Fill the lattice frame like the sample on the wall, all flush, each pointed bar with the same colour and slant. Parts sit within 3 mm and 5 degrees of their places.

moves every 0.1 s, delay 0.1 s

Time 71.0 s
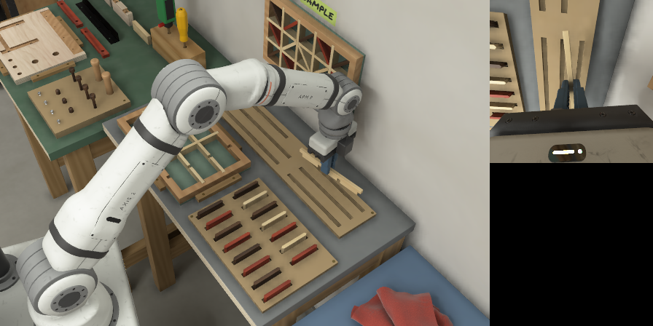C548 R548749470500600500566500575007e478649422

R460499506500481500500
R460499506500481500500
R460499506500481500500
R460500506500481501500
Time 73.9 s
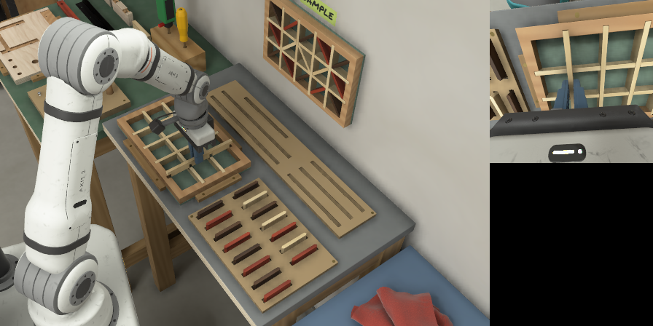C548 R474755481501600500443500582007e443632422

R499506501
R500504501501499500500
R501502499
R500502499
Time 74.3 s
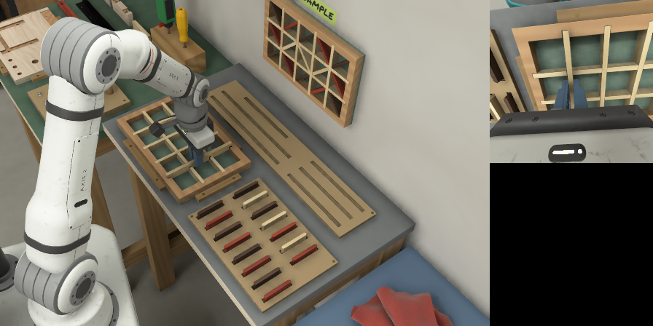C548 R474757481500600501443500582007e443632423

R499502500
R499503500
R500503499499501500500
R500504499499500501500
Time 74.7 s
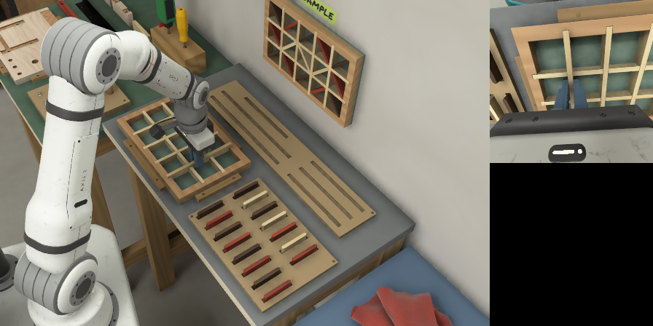C548 R474758481501600501443500582007e443633423

R500504501
R500503500
R500503500499500501500
R500502500
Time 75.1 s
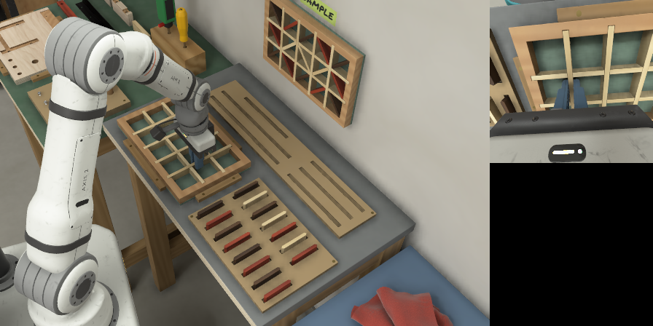C548 R474759481500600500443500582007e444634424

hold
hold
R500502500500500500513
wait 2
R500501500
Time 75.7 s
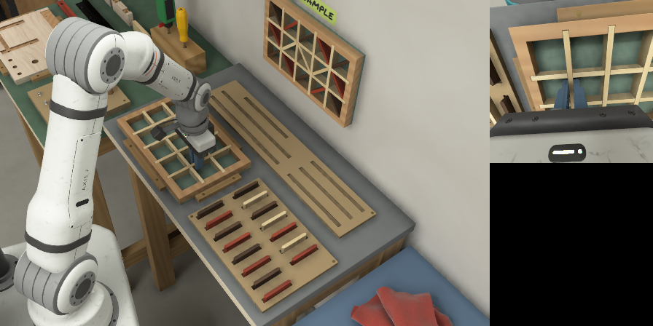C548 R474759481500600500443500582011e444634424

hold
hold
R500495500
R500488500
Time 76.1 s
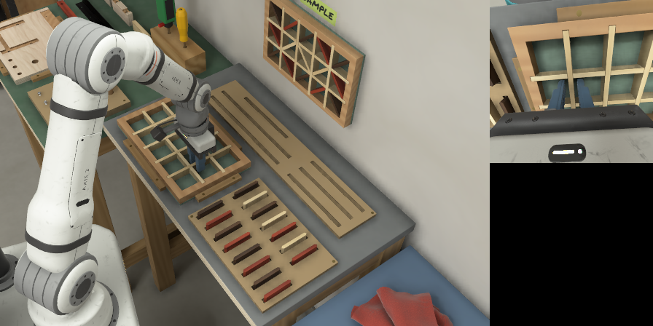C548 R474760481500600500443500582020e444634424

R503482498
R508481495
R516485489
R526490483
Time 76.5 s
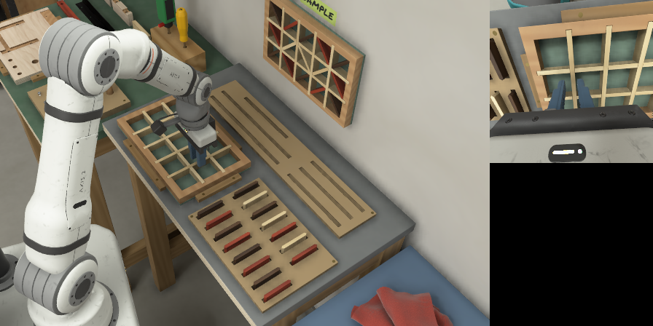C548 R476754480500600500443500582020e443632421

R535496477
R543500473
R543503472
R539504474
